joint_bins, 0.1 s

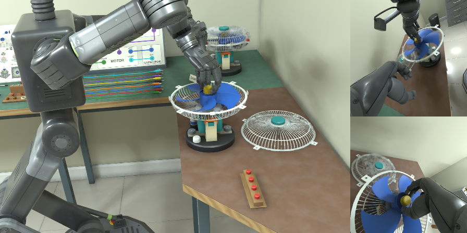R joints 121 20 -121 106 -94 91 -43, 464 -141 200, 0 0 -100, 53 -85 0, 33, tips 15 23 124, 24 71 125, 6 71 126, -10 40 66, -21 39 59. L joints 75 38 -57 97 88 -77 -14, 489 95 228, 0 0 -100, -37 93 0, 37, tips 15 -21 124, 24 -72 125, 6 -73 125, -10 -40 66, -21 -39 60. Torso joints 314. Camera 110 -1194 688, 19 86 -47, 96 -26 -7

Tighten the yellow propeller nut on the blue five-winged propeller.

130 142 127 141 109 108 95 89 128 128 128 128 128 128 128 128 128 128 128 128 128 128 128 128 128 128 128 128 128 128 98 128 128 128 128 128 128 128 128 128 128 128 128 128 128 128 128
